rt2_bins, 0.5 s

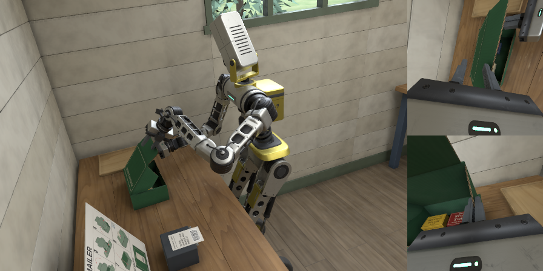R 567 -93 126, 99 10 -11, 10 -99 0, 2. L 536 67 263, 59 -35 -73, -79 -8 -61, 36. Base. Camera 556 1304 892, -19 -87 -45, -96 27 -10

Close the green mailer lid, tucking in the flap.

0 128 128 128 128 128 128 255 136 129 89 127 129 129 83 128 128 128
